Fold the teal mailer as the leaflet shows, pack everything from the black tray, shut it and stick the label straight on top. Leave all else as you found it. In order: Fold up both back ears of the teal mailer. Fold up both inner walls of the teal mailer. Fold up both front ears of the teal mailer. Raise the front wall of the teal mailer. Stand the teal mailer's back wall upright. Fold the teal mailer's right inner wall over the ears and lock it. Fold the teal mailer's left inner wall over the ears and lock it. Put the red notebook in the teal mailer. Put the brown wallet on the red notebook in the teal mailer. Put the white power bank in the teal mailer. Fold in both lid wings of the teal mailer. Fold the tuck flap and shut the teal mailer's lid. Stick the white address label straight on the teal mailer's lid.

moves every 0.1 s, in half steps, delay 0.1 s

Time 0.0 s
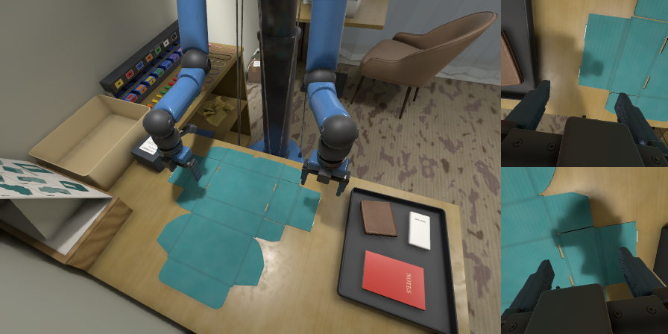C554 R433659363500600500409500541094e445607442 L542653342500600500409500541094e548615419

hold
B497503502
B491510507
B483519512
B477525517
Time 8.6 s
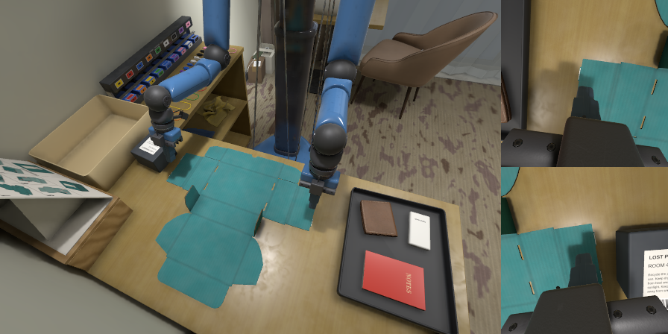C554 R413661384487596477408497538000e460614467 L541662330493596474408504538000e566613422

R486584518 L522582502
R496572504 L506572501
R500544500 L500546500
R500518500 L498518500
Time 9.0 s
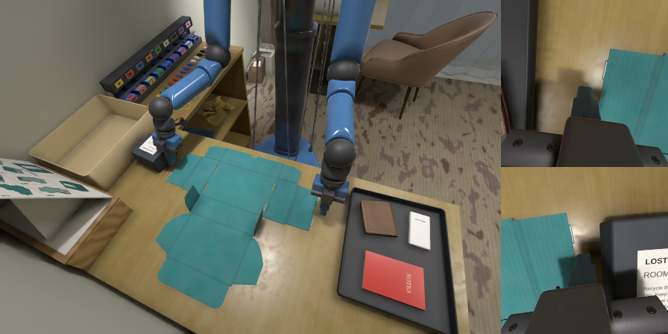C554 R410678387486597478408495538000e460615468 L545678331495597475408505539000e567613423

R502504500 L498506500
R506504499 L494506503
R515504494 L485506506
R523504491 L477506510
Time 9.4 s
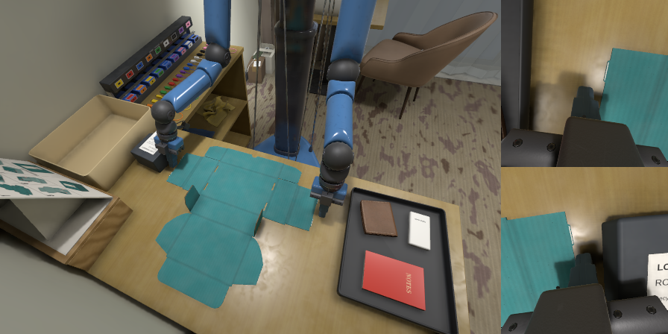C554 R411679387485596478408495538000e460615468 L545679331495596474408506538000e566613423

R517504492 L481506510
L488506505
hold
hold
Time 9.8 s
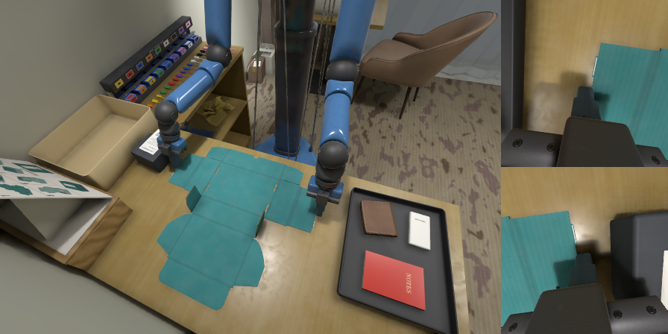C554 R413679386485596478408494538000e461615468 L543679332496596473408507538000e566613424

R506500497 L490502503
R506494497 L490496501
R508480495 L488484501
R512466495 L486468501
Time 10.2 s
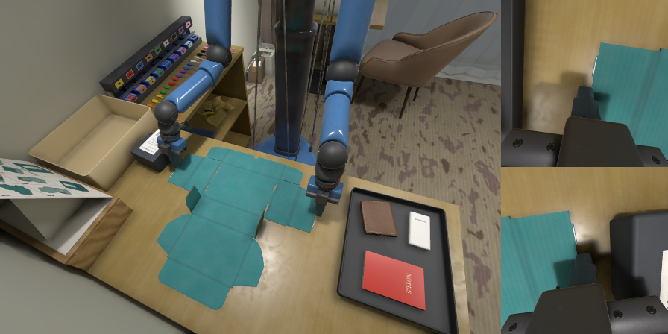C554 R413677386484596478408494538000e461615468 L543677331496596474408507538000e566613424

R519456492497500494500 L481456508503500506500
R529450489495500490500 L471450513505500512500
R540452484495500487500 L460452516505502513500
R552458478494500485500 L448456522506502515500
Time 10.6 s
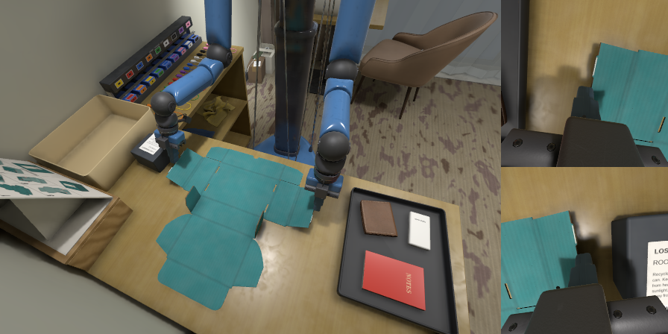C554 R417666384488596476408498539000e461615468 L538667333491597475408502539000e565613424

R562470473494500483500 L436468527508500517500
R567484471494500483500 L431484528508500517500
R567496471495500487500 L431498528505500513500
R564510473495500490500 L434510527505500510500
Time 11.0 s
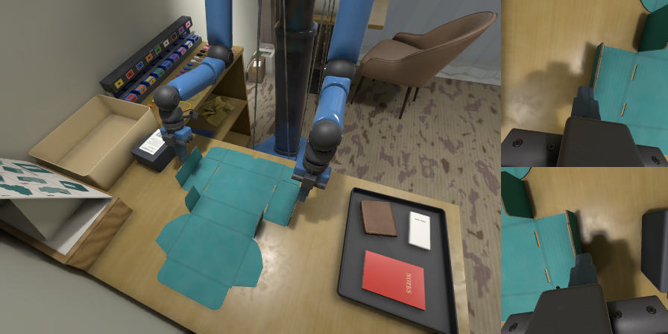C554 R431662378499596473408510539000e463615467 L525662339481596479408490538000e564613425

R558524476498500496500 L442524526502500504500
R552534478502500504500 L450534521498500496500
R540542482503500506500 L460542516497500492500
R529544487503500506500 L469544511497500494500
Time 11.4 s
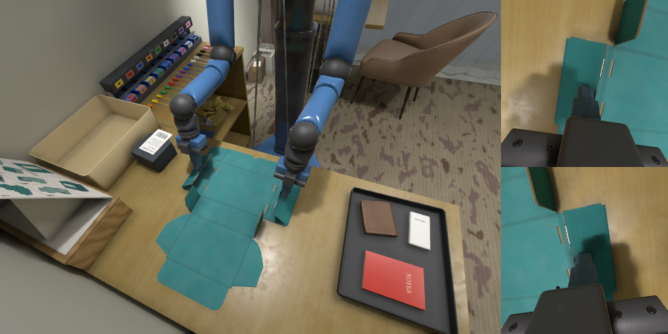C554 R442669374497596473408509539000e466615466 L513669343483596479408492538000e560613426

R517534492 L481536508498500496500
R510520497500500502500 L490520505
R504496500500498502500 L498496502
R502470502 L500470502
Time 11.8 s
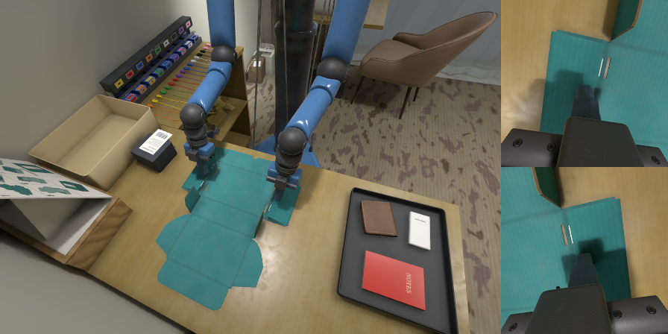C554 R444672372495596474408506538000e466615465 L511673344485596478408494538000e559613427

R498436504 L504436504500500498500
R496418517500500502500 L513416509
R484438560503500506500 L552436531497500494500
R475472605505502510500 L592472555497500490500
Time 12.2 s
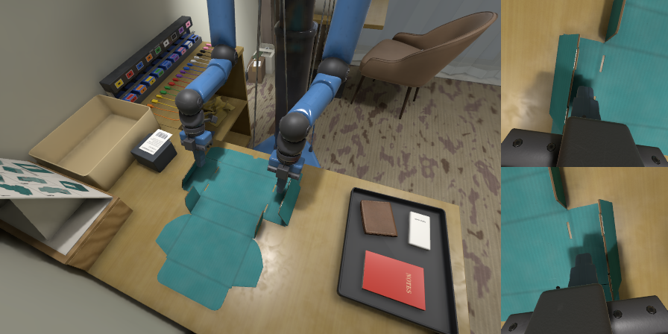C554 R443659378493596475408504538000e467616470 L516659347487596477408497538000e562614430

R473504622505502512500 L605506565497500488500
R474530613505500512500 L599530562495500488500
R484564574503500508500 L565562541497500492500
R493586533502500504500 L530586519500500496500
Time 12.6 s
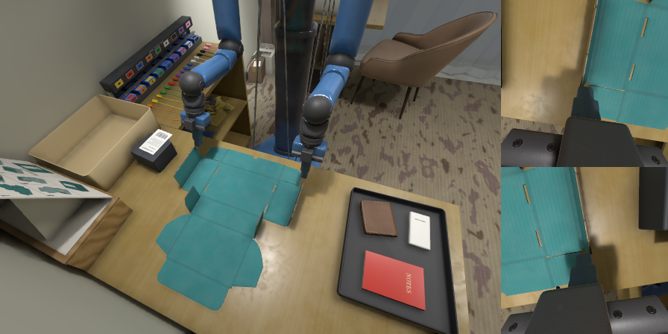C554 R438668402486596477408496539000e472618489 L536668360494596474408504539000e571617447

R497580508 L508580503
R498558500 L500558498500500498500
R500532500 L500532500
R502512502 L500512504
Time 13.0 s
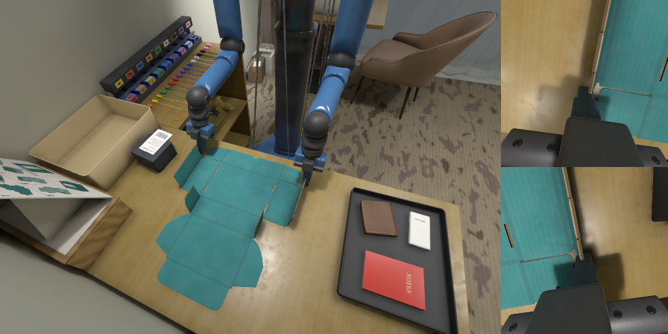C554 R438679402486597478408495539000e473617490 L536679360495597474408505539000e572617448

R504504500 L498506504
R508504499 L494506505
R517504494 L485506510
R523504491 L477506512
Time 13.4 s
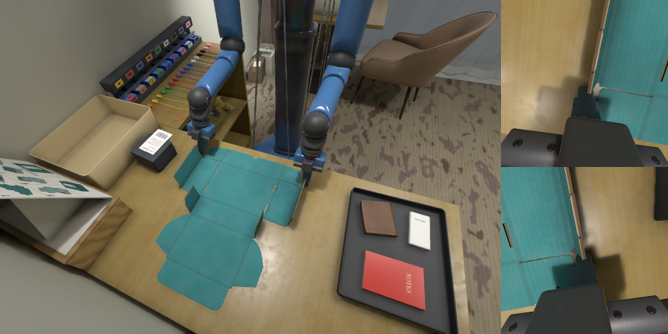C554 R439679401485596478408495539000e473617490 L535679360495596473408506538000e572617448

R517504494 L483506510
hold
R506504497
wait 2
R506500495 L490502503
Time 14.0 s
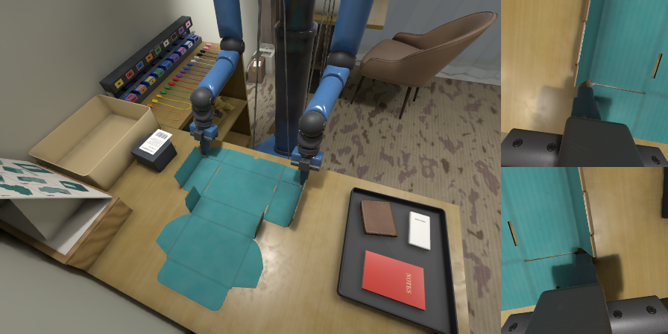C554 R441679401484596478408494539000e473618490 L534679361496596473408507538000e572617448

R506492495500500498500 L490496501
R508478495 L488482499502502504500
R513466493498502496500 L484466500
R523456490497502492500 L479454506503502508500
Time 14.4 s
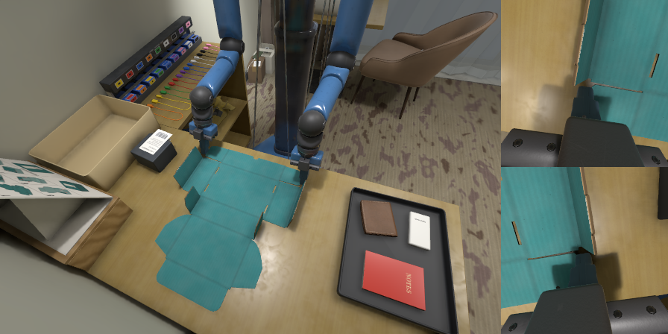C554 R441675400484596479408494540000e473618490 L533675360496596474408507539000e572618447

R531448487495500488500 L469450511505500512500
R544452481495498487500 L456452519507500513500
R554460476494498485500 L444460524508500515500
R563476471494500483500 L436476527508500517500
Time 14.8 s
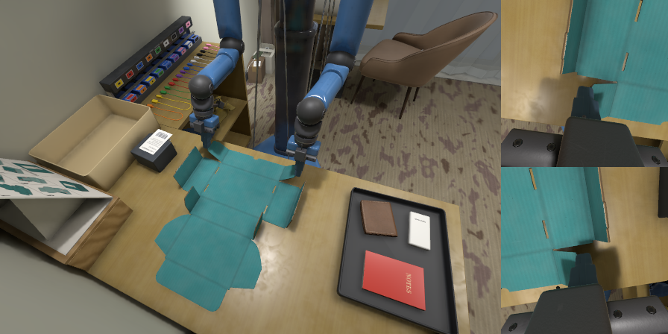C554 R449664397492597476408502539000e472617488 L525664364488597477408498539000e571617446

R565488469492500485500 L434486525506500515500
R563500471495500487500 L434500525505502513500
R560516476497500490500 L438516527
R554530478498500498500 L448530524500500502500
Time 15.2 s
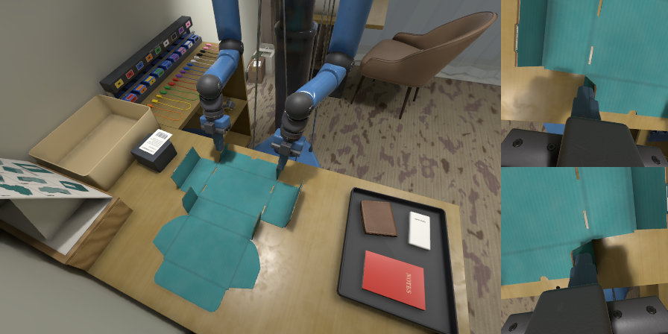C554 R463664391500596472409512540000e472618486 L511664370480596481409489539000e569617445

R544540481501500506500 L458542521498500496500
R533550486503500508500 L467552514497500492500
R521552490503500506500 L479552508497500492500
R510542495502500504500 L490540505
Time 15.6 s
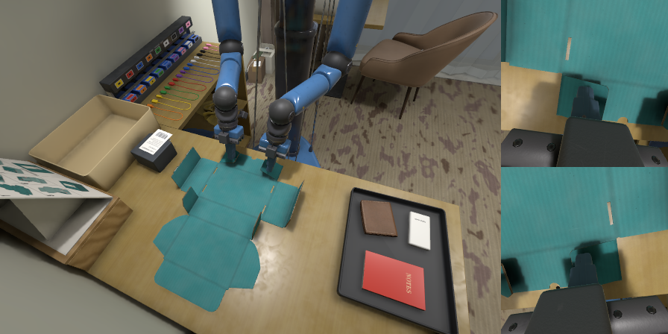C554 R471676387495596474409506540000e472617483 L504676373485596479408494539000e567617444

R502522500 L498524502500500498500
R500494502 L500502502
R500468502502498500500 L500484500
R500420500500492502500 L500446496
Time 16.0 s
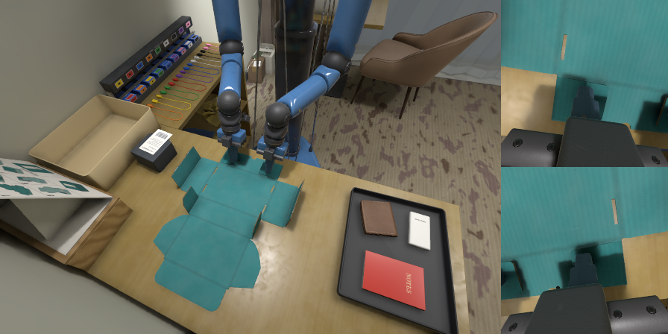C554 R471673388495596474408505540000e472617483 L504675373485597479408495539000e567617444

R499392506500482504500 L496416496500504500500
R496418521499460508500 L479416496498526500500
R493460533497440510500 L461434490498550500540
R490488537497430512500 L448464483498564498540
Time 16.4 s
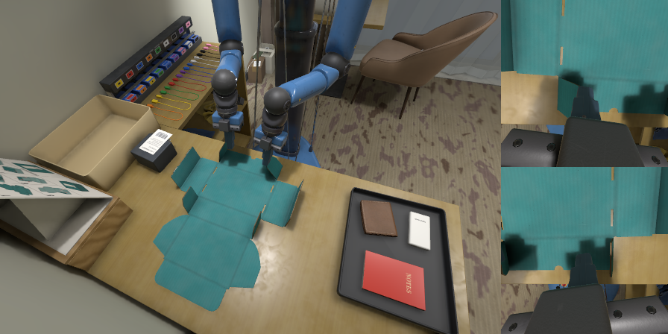C554 R470657392497596472401500512000e472618486 L499659372481596481418495557000e563616440

R490498535498428514500 L442492480498570498540
R491500533498430514500 L440504480498572500540
R493500533499428514500 L444504482498572500540
R494500535499428514500 L446502484498572500540
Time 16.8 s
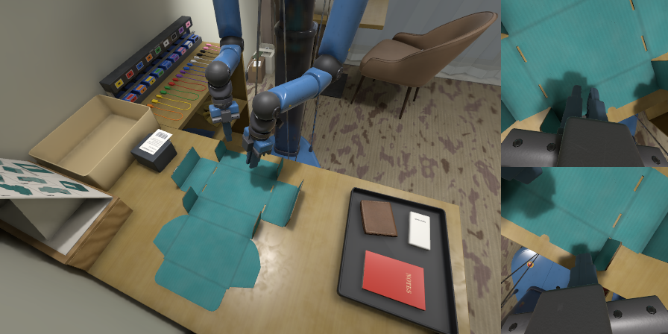C554 R468656399503595470410490458000e472617495 L486658368475596492459497591026e555613431

R492500537498430514500 L446502484498572498540
R492502537497432512500 L446504484496572498540
R491506531497434512500 L448508483496570500539
R492528519499450510500 L454522485498562500500
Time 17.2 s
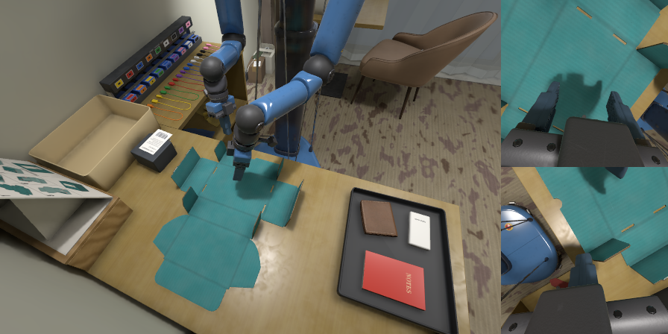C554 R466657407509595472444481419000e474617501 L474659364474597504513499599083e544607420

R495546507499468506500 L462542486498552500500
R496542500 L477570492498534500500
R498528498500496502500 L490590497498516500500
R500514498 L498574500
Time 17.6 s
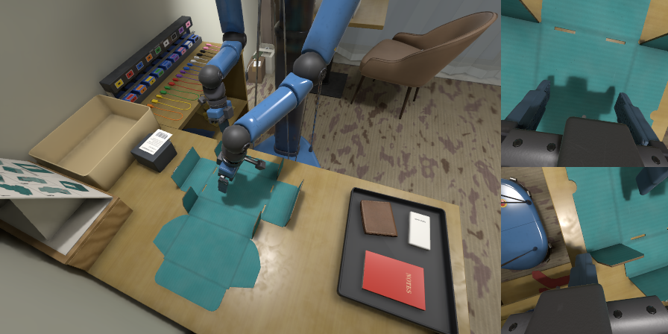C554 R465665408510596473457480412000e475616502 L468674362477597511540500592094e536600412

R500504500500500500500 L502544500
L502522500500498500500
R500500500 L502522500
hold
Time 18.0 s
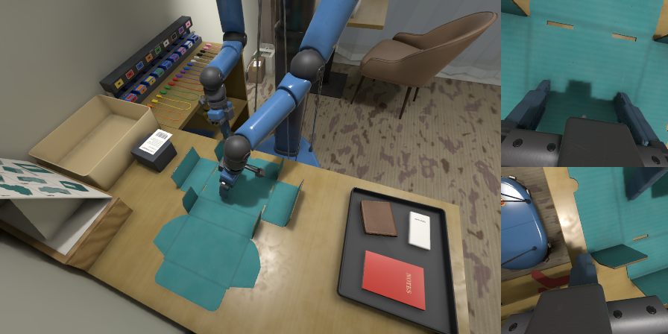C554 R466666408510596473457479412000e475616502 L468678362476597510540500592094e534598410

hold
hold
hold
R497500494
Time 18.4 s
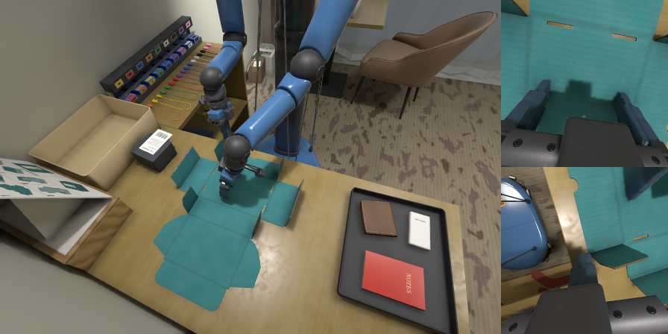C554 R466666408510596473457479412000e475616501 L468678362476597510540500592094e534598410

R497502492
R497502492
hold
hold
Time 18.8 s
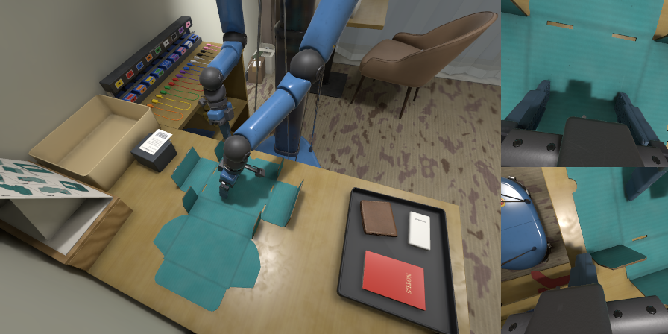C554 R465666407510596473457479412000e475617501 L468678362477597510540500592094e534598410

R498482496
R494468499
R486484499
R480510498502498500500
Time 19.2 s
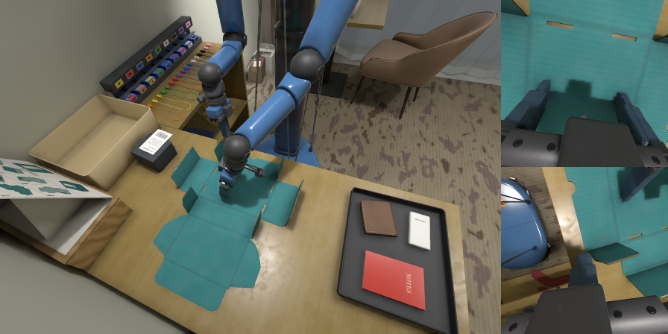C554 R464662408510596473457479412000e475617501 L468678362477597510540500592094e534598410

R485524494
R493526493
R495516494500500500500
hold
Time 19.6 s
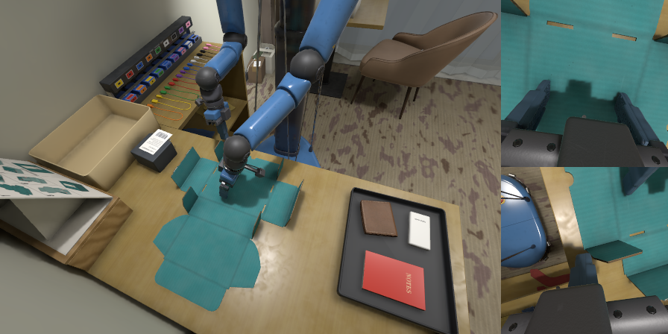C554 R462666407511596473458480412000e475617500 L468678362477597510540500592094e534598410

hold
R497504492
R495506488
R492502483
R490496477
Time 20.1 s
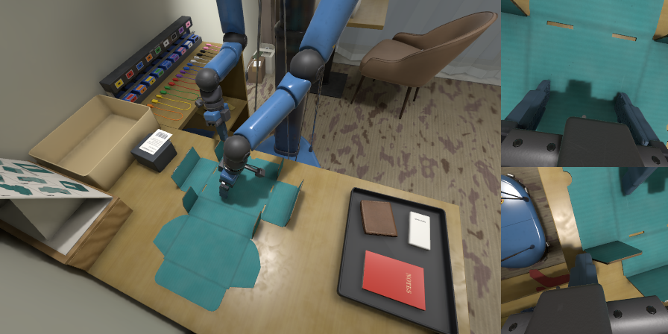C554 R462666406510596473458479412000e475617498 L468678362477597510540500592094e534598410

R487488469
R484482460 L502522502
R481482456
R479486452
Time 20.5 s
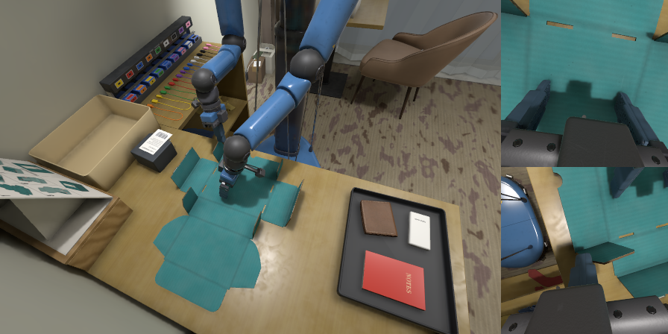C554 R460662401511596473458480411000e473617491 L468678362476597510540500592094e534598410

R479492450
R479498450
R479504450
R477512452
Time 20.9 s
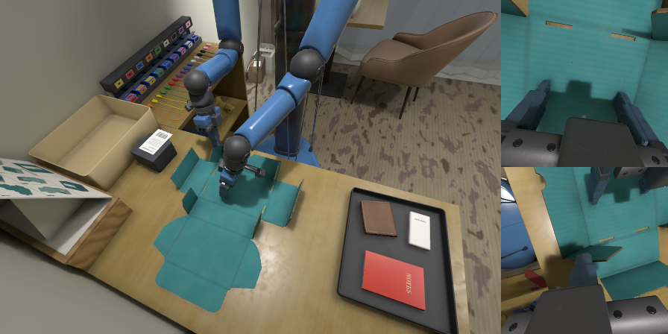C554 R456659392511596473458479411000e470617481 L468678362476597510539500592093e534598410

R479518454
R481524456
R481528458
R482530464
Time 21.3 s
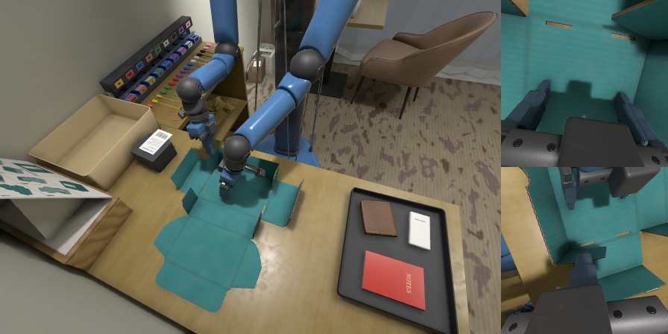C554 R452660382511595472458479412000e467616472 L468678362476597510539500592093e534598410

R487526473
R492520485
R497504494
R498486496
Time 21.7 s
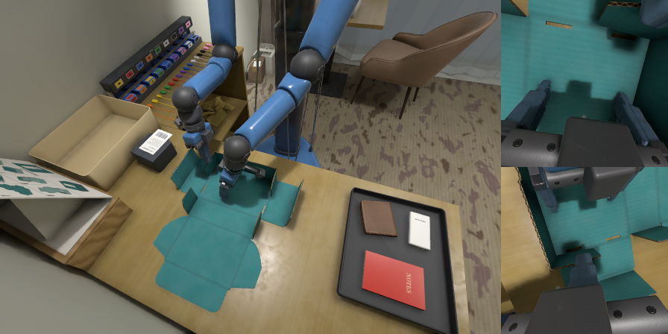C554 R450662377511596473458479412000e466615469 L468678362476597510539500592093e534598410

R492464481498500500500
R481452458496502502500
R465472419492502503500
R452498386490502503500
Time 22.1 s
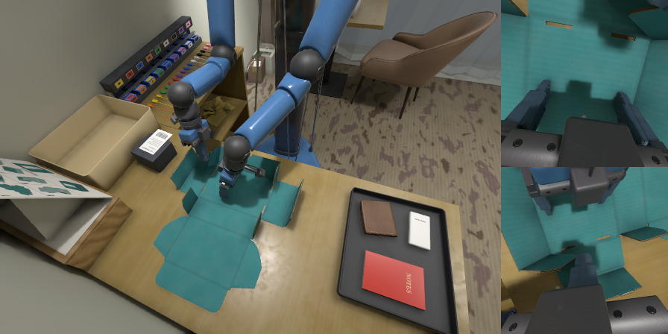C554 R446654368509595469458476413000e463613460 L468678362476597510539500592093e534598410

R446508371488504505500
R446510369487504505500
R449514379488502505500
R452520392488502505500
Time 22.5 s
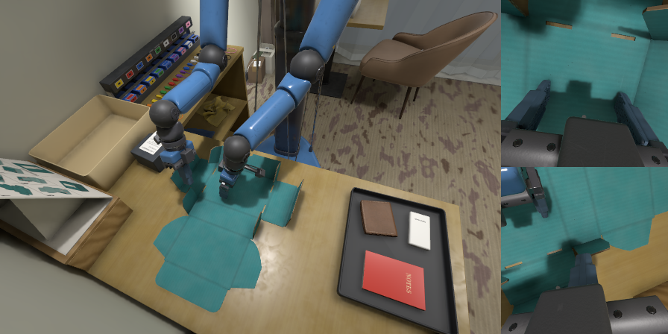C554 R436655344506592462457468416000e456602439 L468678362476597510539500592093e534598411

R471532433
R490542477496502502500
R500538498
R500524502
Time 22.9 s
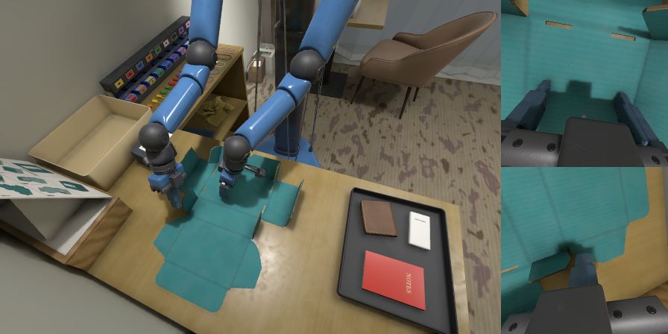C554 R431662333503591458457464418000e454596432 L468678362476597510539500592093e534598410

R500514500
hold
hold
hold
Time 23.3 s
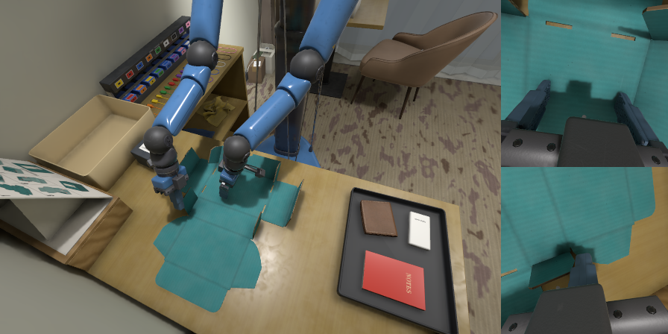C554 R431664333503591458457463418000e454596432 L468678362476597510539500592093e534598410

hold
hold
R498506498
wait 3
R500506498
R502508500500498500500
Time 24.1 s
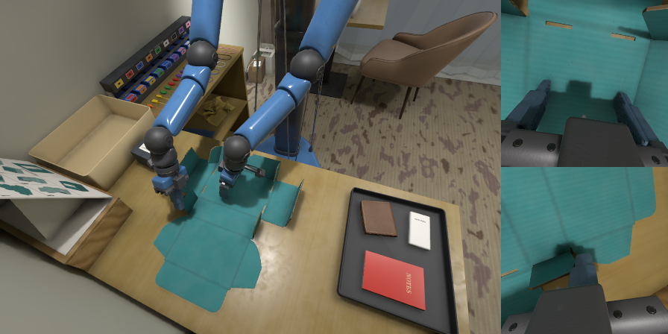C554 R431665333503591458457463418000e454596432 L468678362476597510539500592093e534598410

R504504504
R507498509502498498500
R508488519504498498500
R511482531506498497500
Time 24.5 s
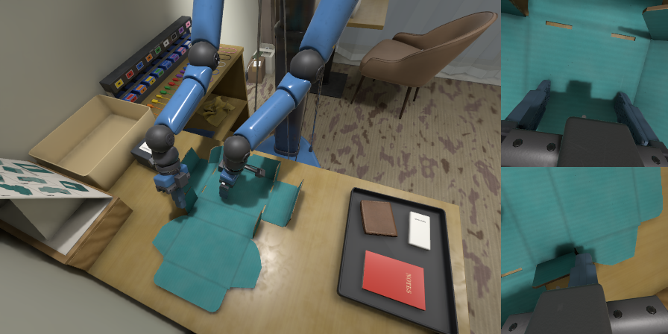C554 R433663336504591458458464417000e455599435 L468678362476597510539500592093e534598410

R514484537506498497500
R516490540508498497500
R517496544
R517502546508500497500
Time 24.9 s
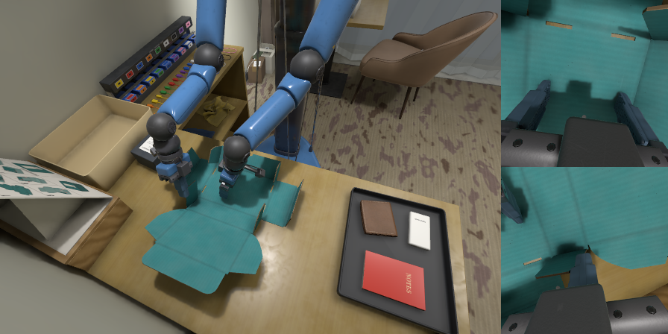C554 R436658344505592460458466416000e457604443 L468678362476597510539500592093e534598410

R519510546510498497500
R519518546510498497500
R517526544510500497500
R515530543508500497500
